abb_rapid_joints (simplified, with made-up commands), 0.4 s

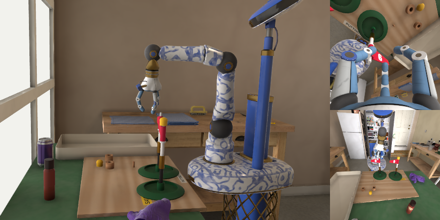R joints -76 21 -93 92 12 88 67, 428 -16 306, -4 -15 -99, 11 -98 14, 46, tips 0 -31 146, 27 16 147, -27 15 147. Torso joints 580. Base. Camera 905 1341 521, -37 -92 -15, -93 37 4
MoveAbsJ [-75.9,21.0,-92.6,92.4,12.2,88.1,66.6], v10, fine, tool0;
g_MoveTo 45.9;
Set_thumb [0.0,-31.0,146.3];
Set_index [27.0,15.5,146.5];
Set_middle [-26.6,15.5,146.5];
Set_torso [579.7];
Set_base [0.0,0.0,0.0];

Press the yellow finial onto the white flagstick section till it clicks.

MoveAbsJ [-47.2,24.8,-69.2,89.7,17.5,80.4,31.9], v300, fine, tool0;
g_MoveTo 46.1;
Set_thumb [0.0,-31.1,146.2];
Set_index [27.0,15.6,146.5];
Set_middle [-26.2,15.2,146.5];
